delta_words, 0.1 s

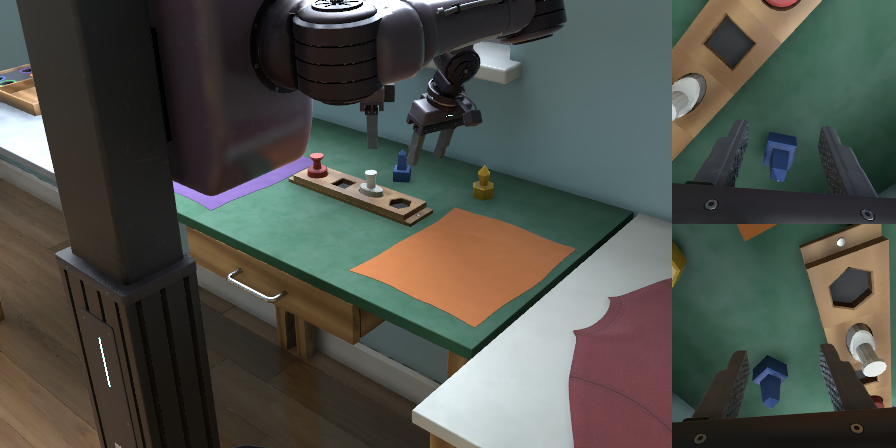R 153 594 1370, -21 95 23, -83 -5 -55, 55. L 53 594 1471, 0 100 -1, 5 1 100, 55. Base. Camera 1430, -2 47 88, 100 4 0

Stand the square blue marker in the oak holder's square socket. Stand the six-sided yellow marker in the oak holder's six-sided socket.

R right 23 tipnear 1 cw 8 tipright 1 L right 44 away 2 tipaway 1 ccw 3 B500500500
